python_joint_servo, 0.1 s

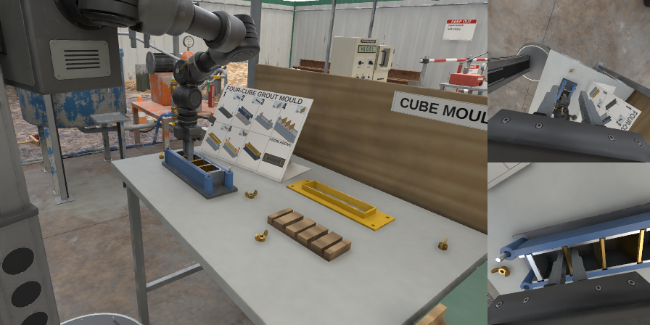R joints 81 4 -117 93 -63 -10 15, 445 -49 874, 0 0 -100, -28 -96 0, 12. L joints 140 21 -128 120 -53 33 -91, 446 180 1234, 0 0 -100, 100 -8 0, 40. Torso joints 855. Base. Camera -309 -849 1277, 75 56 -36, 61 -79 4
right.servo_j([1.413, 0.064, -2.034, 1.619, -1.103, -0.180, 0.264])
right.gripper.move(0.012)
left.servo_j([2.450, 0.373, -2.228, 2.088, -0.932, 0.574, -1.595])
left.gripper.move(0.040)
torso.move(0.855)
base.move(0.000, 0.000, 0.000)

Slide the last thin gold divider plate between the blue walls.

right.servo_j([1.412, 0.064, -2.035, 1.618, -1.102, -0.181, 0.263])
right.gripper.move(0.022)
